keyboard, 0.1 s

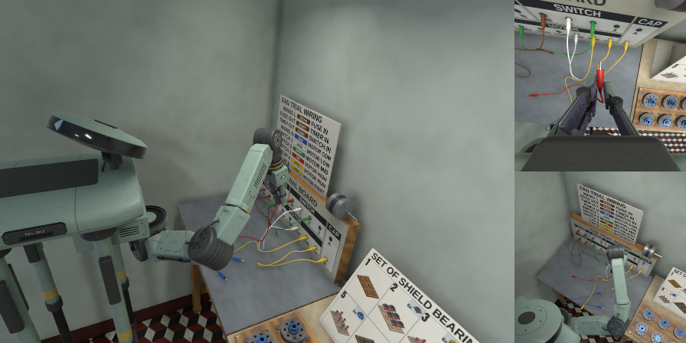R 124 561 874, 28 95 11, 51 -6 -86, 11. Base. Camera 867, 3 46 89, 100 -7 0

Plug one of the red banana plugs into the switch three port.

> d20 f21 s3 k2 e2 j3 x11
